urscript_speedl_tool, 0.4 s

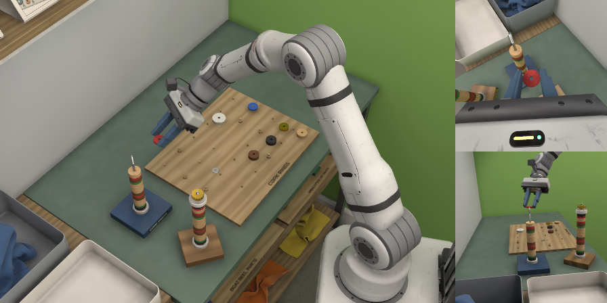R -168 1140 1033, -65 70 -30, -45 -3 89, 30. Base. Camera 2175, 0 76 65, 100 0 0

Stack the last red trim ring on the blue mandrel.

speedl(in_tool([0.154, -0.072, 0.055, -0.09, -0.06, 0.07]), a=5)
rq_move(255)
set_base([0.000, 0.000, 0.000])
